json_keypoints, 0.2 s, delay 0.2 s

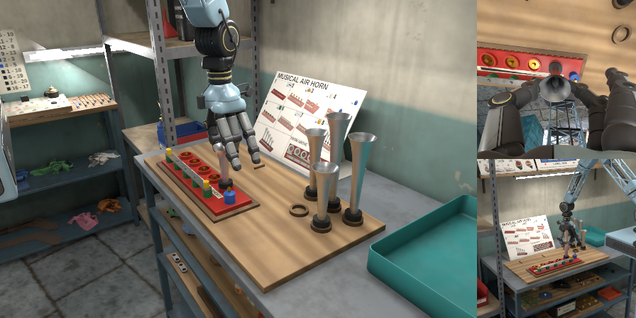R 626 149 164, 0 0 -100, 4 -100 0, 36, tips 0 -35 175, 30 98 175, 0 24 178, -30 102 174. Base. Camera 211 -593 523, 48 77 -42, 84 -54 -4
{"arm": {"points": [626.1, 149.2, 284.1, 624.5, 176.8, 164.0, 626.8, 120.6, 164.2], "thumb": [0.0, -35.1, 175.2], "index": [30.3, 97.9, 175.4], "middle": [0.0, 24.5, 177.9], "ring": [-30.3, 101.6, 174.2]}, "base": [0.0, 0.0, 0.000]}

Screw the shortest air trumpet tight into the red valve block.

{"arm": {"points": [623.5, 149.4, 284.9, 631.1, 168.0, 164.8, 614.8, 130.1, 165.0], "thumb": [0.0, -22.5, 172.3], "index": [30.3, 97.5, 175.6], "middle": [0.0, 1.2, 169.5], "ring": [-30.3, 107.5, 169.7]}}
